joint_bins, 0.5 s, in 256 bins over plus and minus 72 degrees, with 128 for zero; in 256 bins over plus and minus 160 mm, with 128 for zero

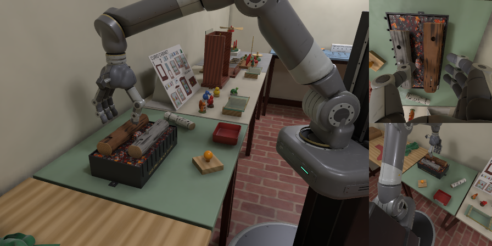R joints 10 35 -14 76 -16 83 -16, 658 -209 169, -1 -1 -100, 85 -53 0, 74, tips 0 -50 176, 30 47 178, 0 47 178, -30 47 178. Torso joints 624. Base. Camera 618 625 528, -18 -89 -43, -98 19 2

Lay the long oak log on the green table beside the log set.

127 134 130 132 133 115 132 123 128 128 128 128 128 128 128 128 128 128 128 128 128 128 128 128
